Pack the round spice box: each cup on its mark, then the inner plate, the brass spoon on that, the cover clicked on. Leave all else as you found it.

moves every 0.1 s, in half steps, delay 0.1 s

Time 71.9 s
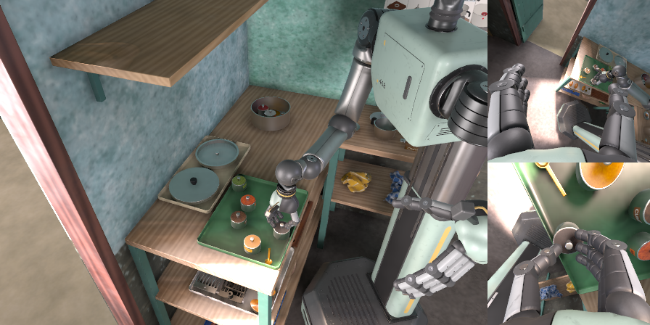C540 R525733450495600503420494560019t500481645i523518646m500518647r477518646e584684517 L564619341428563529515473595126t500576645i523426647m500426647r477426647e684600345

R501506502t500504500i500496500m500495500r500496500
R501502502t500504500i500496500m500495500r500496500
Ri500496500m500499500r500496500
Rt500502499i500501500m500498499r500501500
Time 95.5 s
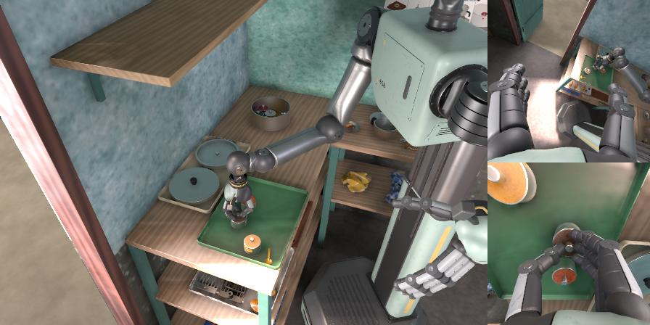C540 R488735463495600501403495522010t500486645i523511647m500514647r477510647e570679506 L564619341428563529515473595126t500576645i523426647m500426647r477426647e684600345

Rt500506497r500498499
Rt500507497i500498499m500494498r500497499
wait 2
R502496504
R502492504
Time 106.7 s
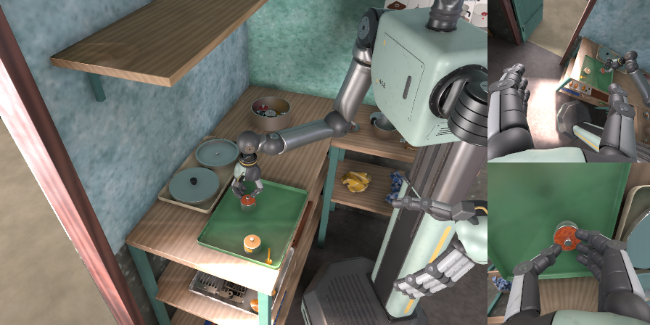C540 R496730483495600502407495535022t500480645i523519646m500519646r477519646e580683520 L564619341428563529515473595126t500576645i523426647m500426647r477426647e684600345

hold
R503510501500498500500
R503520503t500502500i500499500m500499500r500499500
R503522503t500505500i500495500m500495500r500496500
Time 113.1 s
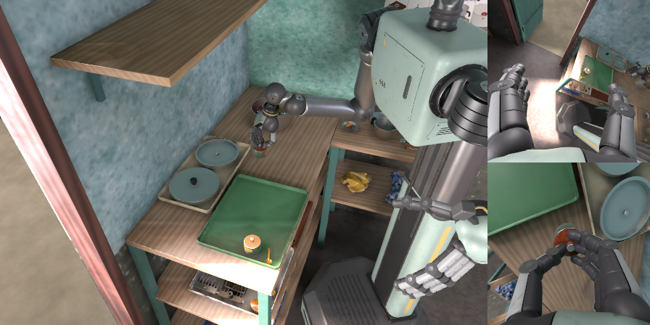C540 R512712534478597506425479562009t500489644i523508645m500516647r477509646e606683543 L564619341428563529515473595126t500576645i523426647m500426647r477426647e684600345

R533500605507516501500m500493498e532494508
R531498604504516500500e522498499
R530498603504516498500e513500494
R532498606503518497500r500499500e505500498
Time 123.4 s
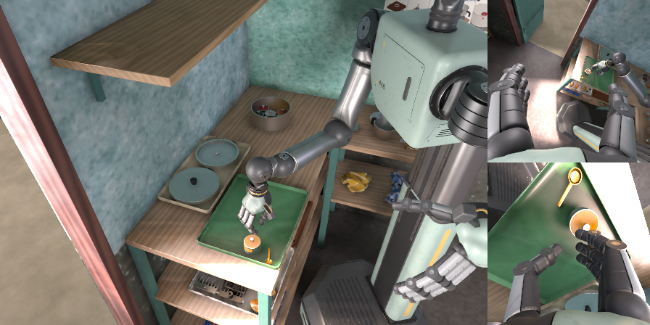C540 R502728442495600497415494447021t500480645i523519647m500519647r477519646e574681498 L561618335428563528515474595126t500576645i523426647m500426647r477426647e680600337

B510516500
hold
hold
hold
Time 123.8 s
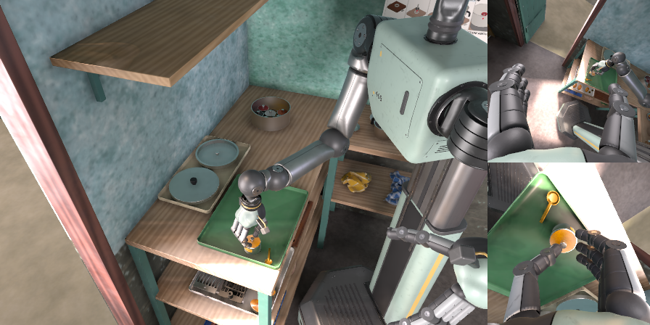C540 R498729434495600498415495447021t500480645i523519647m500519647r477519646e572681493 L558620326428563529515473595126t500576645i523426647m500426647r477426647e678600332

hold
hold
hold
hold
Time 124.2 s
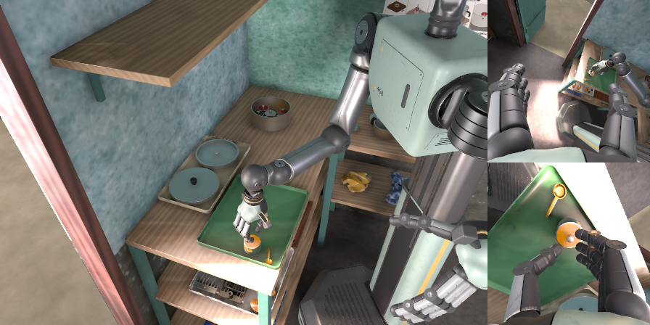C540 R500729437495600497415494447021t500480645i523519647m500519647r477519646e572681494 L559619330428563529515473595126t500576645i523426647m500426647r477426647e679600333

hold
hold
R503512503
R500526496t500501500i500498500m500498500r500499500 L502498504
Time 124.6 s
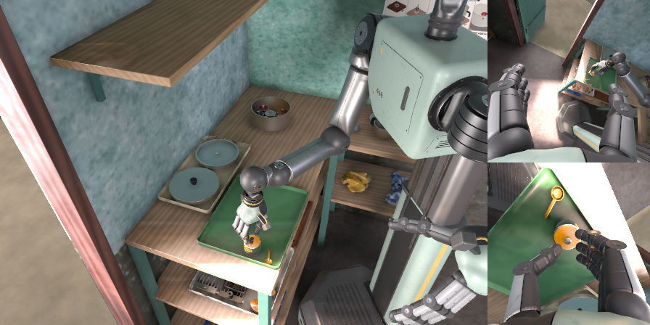C540 R499729436495600497415494447021t500480645i523519647m500519647r477519646e572681494 L559619329428563529515473595126t500576645i523426647m500426647r477426647e679600333

R499526494t500505500i500494500m500495500r500495500
R498520496m500495500
R502512499i500494500m500495500r500495500
R503506503t500499500i500495500m500495500r500495500
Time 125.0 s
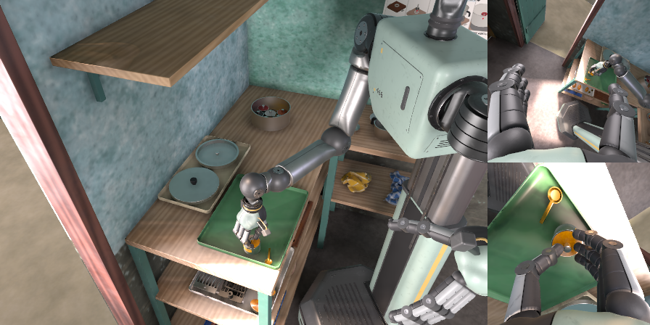C540 R499735435495600498415495447013t500483645i523514647m500514647r477515646e573681492 L558619328428563529515473595126t500576645i523426647m500426647r477426647e678600333

Rm500495500r500495500
Rt500503499i500498499m500499499r500499499
Rt500507498i500498499m500498499r500499499
R501500502
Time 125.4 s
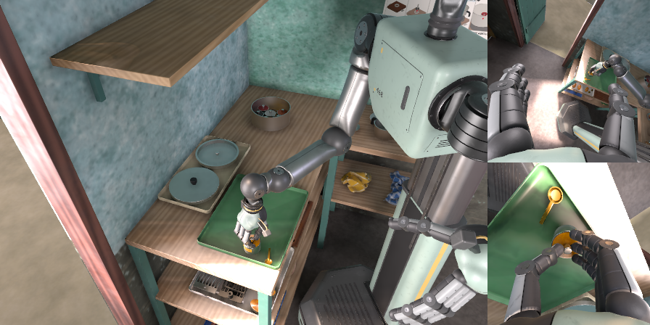C540 R499735435495600497415494447011t500483645i523510646m500512647r477511646e573681492 L559619329428563529515473595126t500576645i523426647m500426647r477426647e678600333

Rt500503499i500500499m500499499r500501500
Rt500502500m500498499
Rt500501500
R502496504i500500501m500499500r500499500
Rt500500499i500500501m500500501r500499500
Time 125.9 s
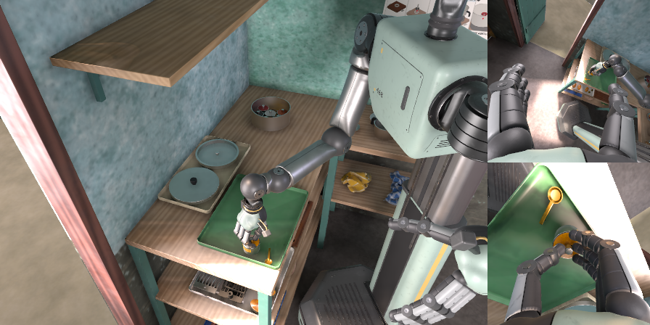C540 R499735435495600497415495447010t500485644i523510645m500513646r477512646e573681492 L559619329428563529515473595126t500576645i523426647m500426647r477426647e678600333

Rt500499500i500501501m500501500r500501500
hold
R500498504t500498500i500502500m500501500r500502500
R499498507t500500501i500500501m500497500r500500501
Rt500504501m500496500r500497501
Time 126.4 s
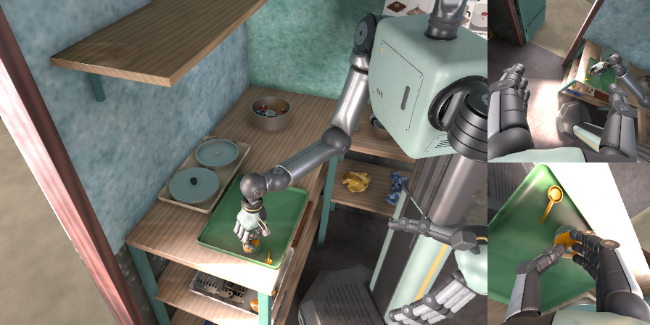C540 R499735436495600497415495447012t500484644i523511646m500514647r477513646e573681493 L559619329428563529515473595126t500576645i523426647m500426647r477426647e678600333

R502500504i500499500
Rt500501499m500498499r500500499
Rt500503498i500497499m500496498r500500499
R501502502t500506496i500496498m500494497r500499498
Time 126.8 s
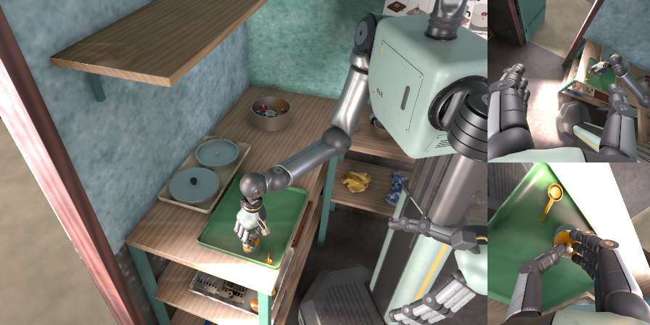C540 R499735436495600497415494447010t500485645i523510647m500513647r477511646e573681493 L559619329428563529515473595126t500576645i523426647m500426647r477426647e678600333

Rm500495498r500498499
Rt500507498i500497499m500494499
Rt500506498m500494498
Rr500499500
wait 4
R500498500
hold
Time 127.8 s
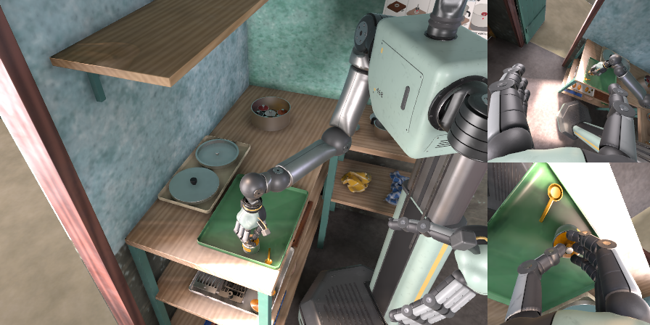C540 R499735436495600497415495447009t500487644i523506645m500513647r477509645e573681493 L559619329428563529515473595126t500576645i523426647m500426647r477426647e678600333

hold
hold
Rt500503499m500496499
R503496501t500501500m500499500
R501494502t500499500i500501500m500501500r500501500
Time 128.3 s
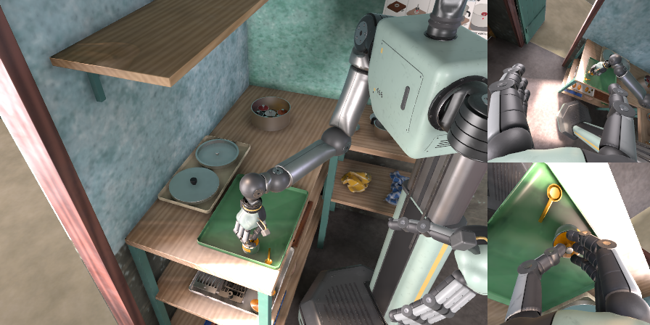C540 R499735436495600497415495447009t500486644i523506645m500513647r477509645e573681492 L559619329428563529515473595126t500576645i523426647m500426647r477426647e678600333

R502492504t500499500
R500492504t500499500i500502500m500501500r500502500
R500492504t500498500i500502500m500501500r500502500
R500494504t500495499i500506500m500505499r500506500
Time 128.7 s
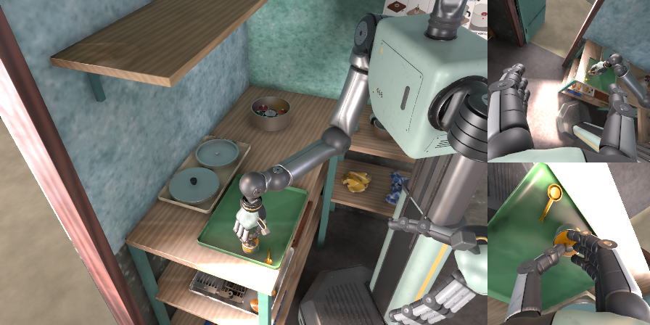C540 R498734436495600497415495447012t500485645i523507645m500515647r477510645e573681493 L559619329428563529515473595126t500576645i523426647m500426647r477426647e678600333

Rt500494500i500510501r500507501
Rt500496500i500510501r500507501
Rt500497501m500501500
Ri500504501r500503501
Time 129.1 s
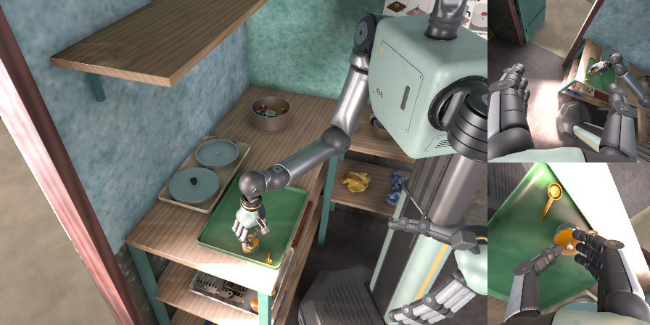C540 R498733436495600497415495447021t500481644i523516646m500519646r477517646e573681493 L559619329428563529515473595126t500576645i523426647m500426647r477426647e678600333

R500500504
R498502505t500502500i500499501m500499500r500500501
R500504504t500505500i500495500m500495500r500496500
R501506502r500495500
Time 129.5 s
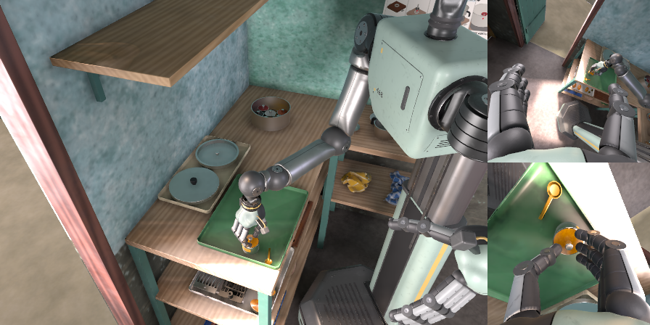C540 R498734436495600497415495447019t500481645i523517647m500518647r477518647e573681493 L559619329428563529515473595126t500576645i523426647m500426647r477426647e678600333

R503506501t500505500i500494500m500495500r500495500
Rt500505500i500495500m500495500r500495500
R502500504t500503500i500499500m500498500r500498500
R502500504t500503498i500499499m500498499r500499499
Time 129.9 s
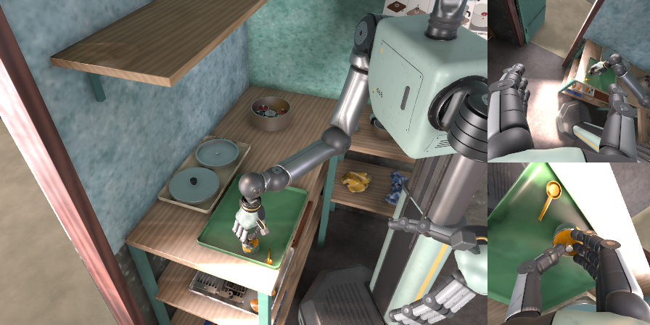C540 R498735436495600497415494447011t500485645i523512647m500514647r477513647e573681493 L559619329428563529515473595126t500576645i523426647m500426647r477426647e678600333

Rt500506497i500498499m500497498r500499499
Rt500506497i500498499m500496498r500498499
Rt500506498i500497499m500495498r500498499
hold
Rt500504499i500499500m500496499r500499500
Rt500501499i500501500m500499499r500500501
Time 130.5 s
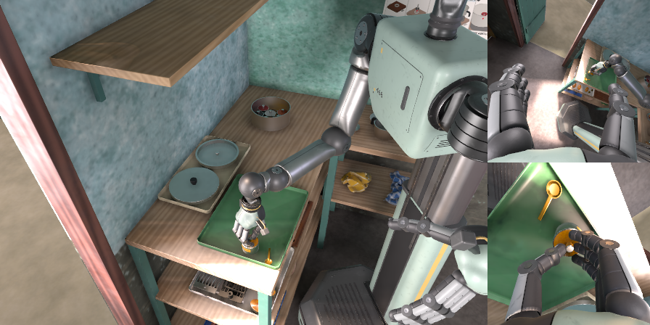C540 R498735437495600497415495447011t500487644i523509646m500515646r477511646e573681493 L559619329428563529515473595126t500576645i523426647m500426647r477426647e678600333

Rt500499500m500501500r500501501
Rt500499500i500502500r500502500
Rt500499500i500502500m500501500r500502500
Rt500498500i500503501m500501500r500503500
Rt500496500i500504501m500503500r500504500
Rt500495500i500505500m500504500r500504500
Ri500505500m500503500r500504500
Ri500504500m500501500
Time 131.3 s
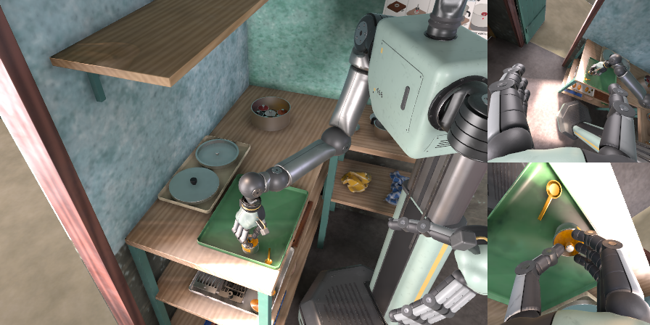C540 R498735437495600497415495447018t500483644i523514646m500518647r477515646e573681493 L559619329428563529515473595126t500576645i523426647m500426647r477426647e678600333

Rt500499500
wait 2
R502498499
Rt500500501i500499501m500498500r500500501
Rt500504501i500496501m500495500r500497501
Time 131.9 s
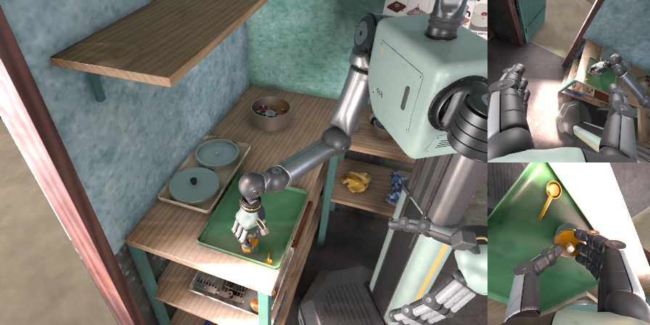C540 R498735436495600497415495447020t500481644i523517646m500519647r477517646e573681493 L559619329428563529515473595126t500576645i523426647m500426647r477426647e678600333

R501498502i500496500r500496500
Rt500505500i500494500m500495500r500495500
Rt500505500i500495500m500495500r500495500
Rt500502500i500499500m500499500r500499500
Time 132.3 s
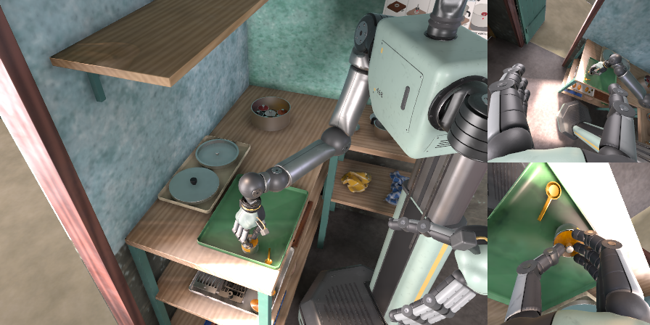C540 R498735436495600497415495447012t500485645i523513647m500515647r477514647e573681492 L559619329428563529515473595126t500576645i523426647m500426647r477426647e678600333

Rt500504498i500499499m500498499r500499499
Rt500506497i500498498m500497498r500499499
Rm500496498
Rt500507497i500497499m500494498r500497499
R501500502t500506498
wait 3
R501496502m500493498
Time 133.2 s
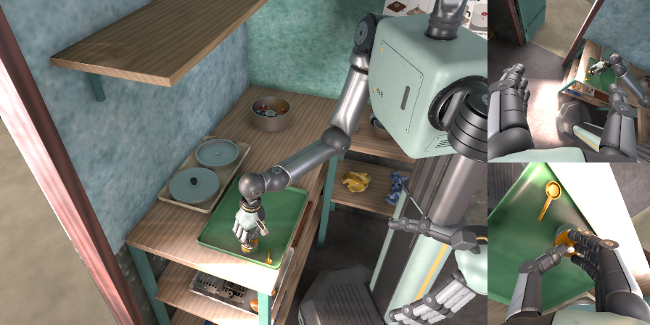C540 R498735436495600497415495447009t500488644i523508645m500515647r477509645e573681492 L559619329428563529515473595126t500576645i523426647m500426647r477426647e678600333

R501490502
R501474502
R502454505498502501500
R504428514497504503500 L503498503
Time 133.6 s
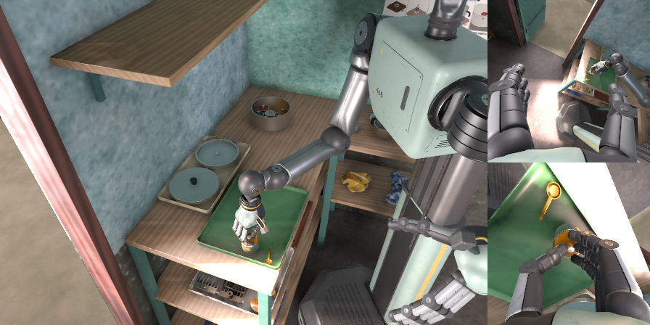C540 R498730436495600497415494448009t500488644i523508645m500515647r477509645e572681493 L558619329428563529515473595126t500576645i523426647m500426647r477426647e678600333

R508414529495508504500
R512420558496510506500
R516436585496510506500
R518460601496510506500
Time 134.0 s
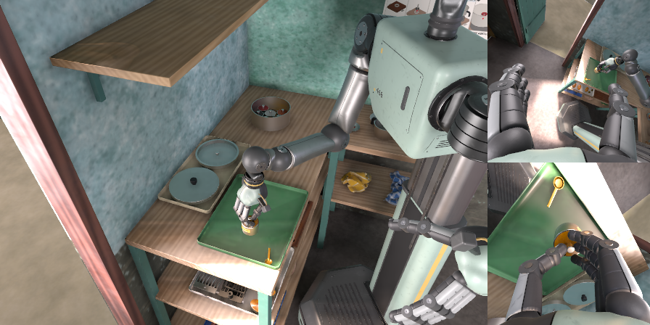C540 R499715445491599495413489452009t500488644i523508645m500515647r477509645e573682499 L559619329428563529515473595126t500576645i523426647m500426647r477426647e678600333

R520480609496510506500
R521494611499510507500
R521498611499510507500
R522498608501510506500
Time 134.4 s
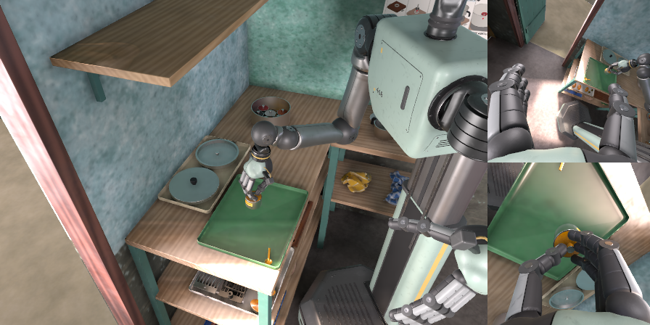C540 R503712468485599493410484459009t500489644i523508645m500515647r477509645e584685512 L559619329428563529515473595126t500576645i523426647m500426647r477426647e678600333

R520498609501512506500
R520498609502510505500
R520498609503510507500e555496526
R520498609503510507500t500504499m500491497e552494519
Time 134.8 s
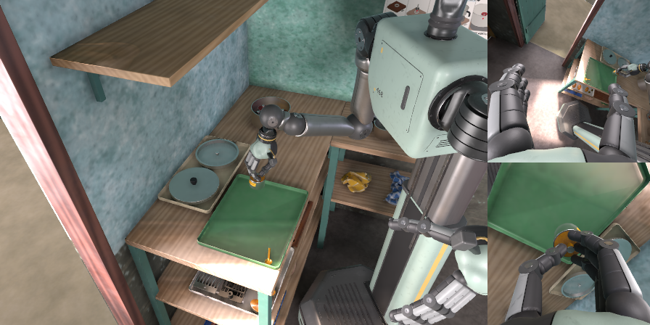C540 R507712492480598494408480466009t500489644i523508645m500515647r477509645e598686519 L559619329428563529515473595126t500576645i523426647m500426647r477426647e678600333

R521500611504512505500e546494506
R521498611505512502500
R519498612505510502500
R519498612505510502500
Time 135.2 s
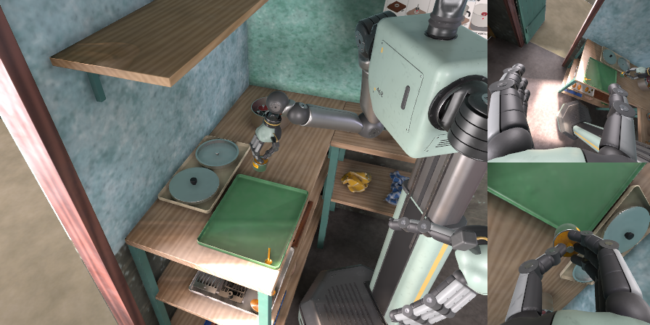C540 R512711515477597498406477474009t500488645i523508645m500514647r477509645e608685519 L559619329428563529515473595126t500576645i523426647m500426647r477426647e678600333

R519500612507512501500
R518500610506512499500
R518500610505510498500
R517498613505510498500
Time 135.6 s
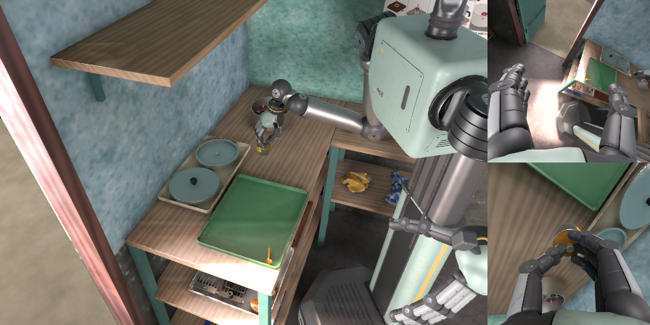C540 R516712539476597504405477481009t500488645i523508645m500514647r477509645e610685515 L559619329428563529515473595126t500576645i523426647m500426647r477426647e678600333

R518498610504512498500
R517498613503512497500
R520500614502512495500
R518498615502510495500
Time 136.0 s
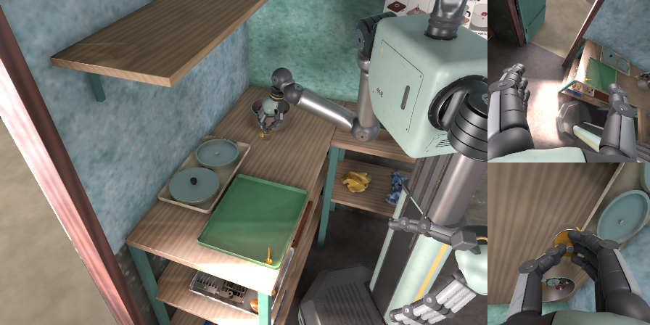C540 R520712563479597507403480488009t500488645i523508645m500514647r477509645e603686514 L559619329428563529515473595126t500576645i523426647m500426647r477426647e678600333

R519498612500510496500e458496543
R519498612500512496500e456494550
R519498612498512496500e455490552
R519498612498510496500
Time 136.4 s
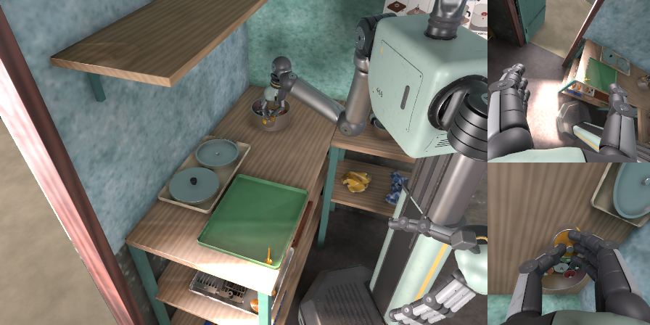C540 R524712590483598508401483497009t500488645i523508645m500514647r477509645e591684525 L559619329428563529515473595126t500576645i523426647m500426647r477426647e678600333

R521496611498510495500
R521496613496510495500
R518498610496510495500
R518498610496512495500
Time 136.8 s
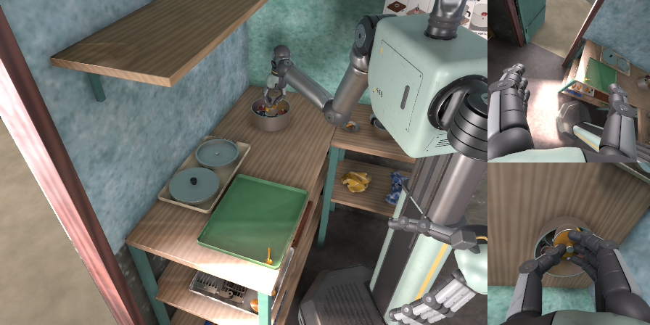C540 R528712613487599505401487505009t500488645i523508645m500514647r477509645e580679539 L559619329428563529515473595126t500576645i523426647m500426647r477426647e678600333

R521496611497512497500
R519498603495510498500
R518502590495508498500
R514508566497506499500
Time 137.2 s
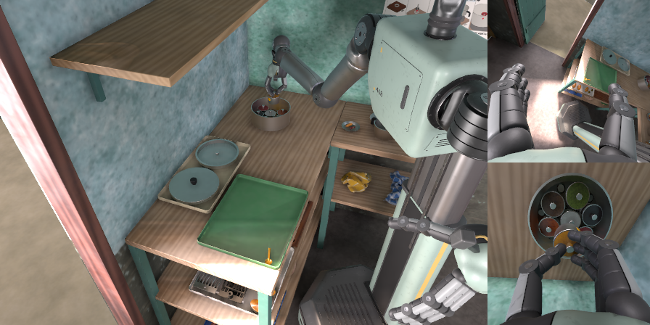C540 R532712636490599501401490513009t500488645i523508645m500514647r477509645e572669555 L559619329428563529515473595126t500576645i523426647m500426647r477426647e678600333

R509514540499504498500
R505510517
hold
hold
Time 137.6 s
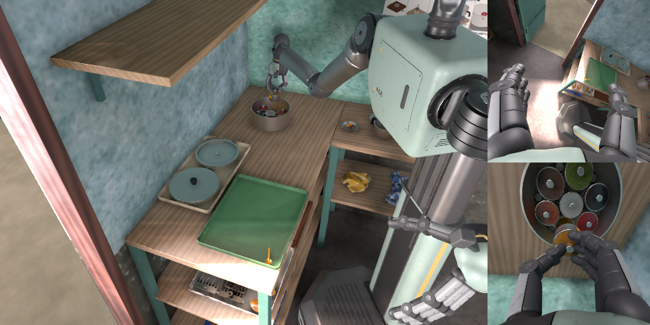C540 R533715641490600500402491515009t500488645i523508645m500514647r477509645e571666559 L559619329428563529515474595126t500576645i523426647m500426647r477426647e678600333

hold
hold
hold
hold
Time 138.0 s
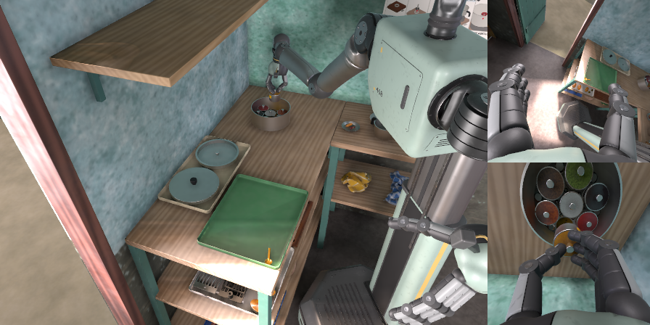C540 R533715641490600501402490514009t500488645i523508645m500514647r477509645e571666559 L559619329428563529515473595126t500576645i523426647m500426647r477426647e678600333

hold
R501496497
hold
hold
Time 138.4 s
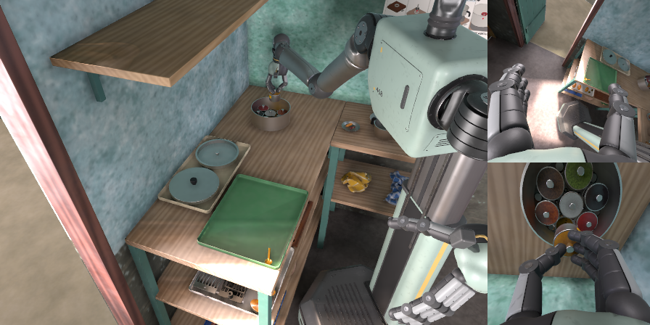C540 R533715641490600501402490514009t500488645i523508645m500514647r477509645e571666559 L559619329428563529515474595126t500576645i523426647m500426647r477426647e678600333

hold
R504510505501502502500
R507524510
R507540506
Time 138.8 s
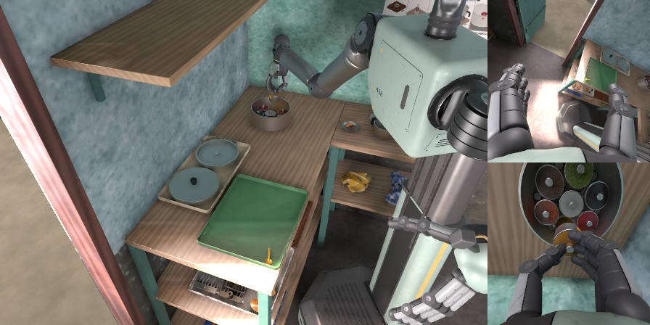C540 R533716642490599501402490515009t500488645i523508645m500514647r477509645e571666559 L559619329428563529515473595126t500576645i523426647m500426647r477426647e678600333

R505552502502500499500
R502556499
R500552500
R502542499
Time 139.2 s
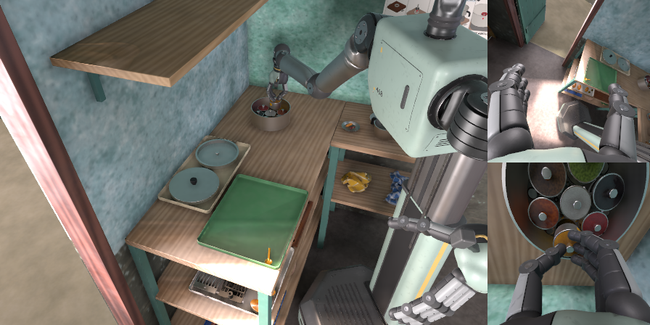C540 R533729642490600501402490515009t500488645i523508645m500514647r477509645e569666558 L559619329428563529515473595126t500576645i523426647m500426647r477426647e678600333

R502530499
R502516499
hold
hold
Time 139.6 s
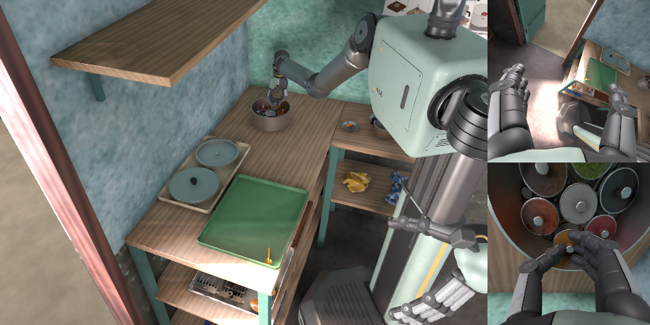C540 R533734642490600502402490515009t500488645i523508645m500514647r477509645e568665558 L559619329428563529515474595126t500576645i523426647m500426647r477426647e678600333

hold
hold
R502500499
R501502497
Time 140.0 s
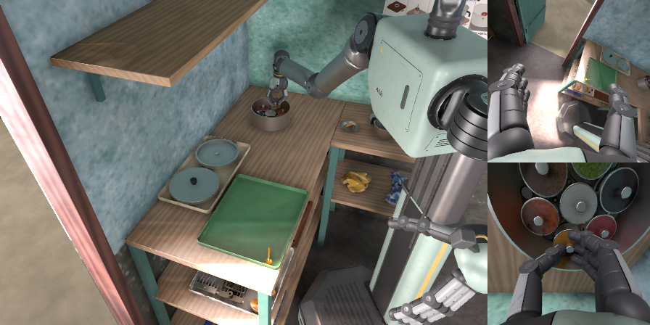C540 R533734642490600502402490515009t500488645i523508645m500514647r477509645e568665558 L559619329428563529515473595126t500576645i523426647m500426647r477426647e678600333

R501504497
R502506499
R502508499
R502506499
